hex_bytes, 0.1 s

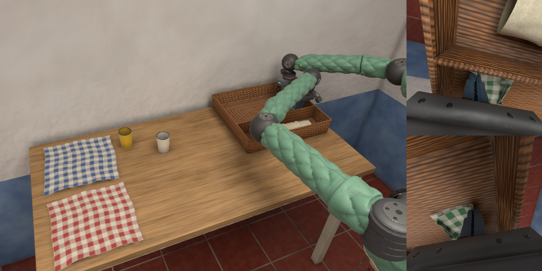R 490 978 1545, 7 98 -17, 92 0 39, 3. L 531 977 1455, -7 98 16, -92 0 -39, 3. Base. Camera 1019, 2 63 78, 100 -4 0

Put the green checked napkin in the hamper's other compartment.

7FF81580C800800800F518007EA80F800800800FFF800800800
